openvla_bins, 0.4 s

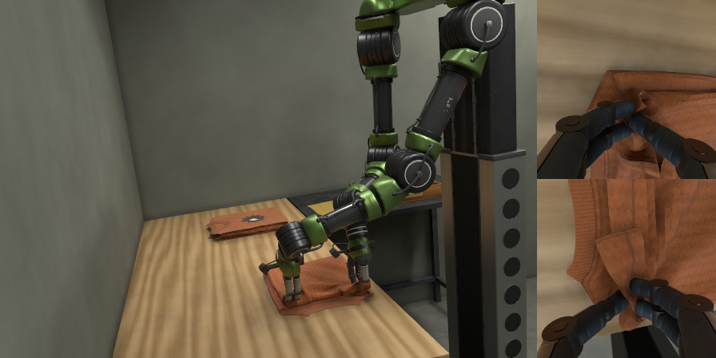R 266 303 1377, 7 92 39, -22 -37 90, 0, tips 0 -5 144, 12 11 146, -12 12 146. L 65 334 1340, 8 92 39, -21 -36 91, 0, tips 0 10 144, 12 -1 146, -12 -1 145. Base. Camera 646, -12 -97 -20

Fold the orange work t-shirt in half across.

127 123 129 128 128 128 0 128 128 128 128 128 128 128 128 128 127 124 129 128 128 128 0 128 128 128 128 128 128 128 128 128 128 128 128
